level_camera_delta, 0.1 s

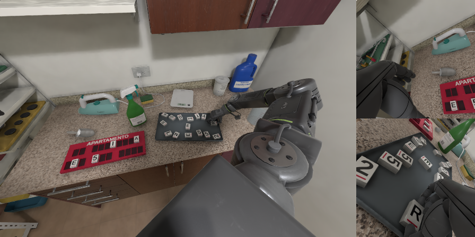R 231 601 494, 0 100 0, -100 0 1, 22, tips 13 15 91, 14 63 91, 5 37 59, -8 34 53, -17 33 48. L -450 226 183, 0 100 0, 66 0 -75, 81, tips 13 10 103, 18 -89 104, 3 -90 105, -11 -90 102, -24 -88 86. Base. Head -41 48. Camera 1521, 0 75 67, 100 0 0

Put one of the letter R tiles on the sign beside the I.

R500496499500500500485t502516495i502485494m500500497r500500498l500500498 L500500500500500500500 B500500500 E501500
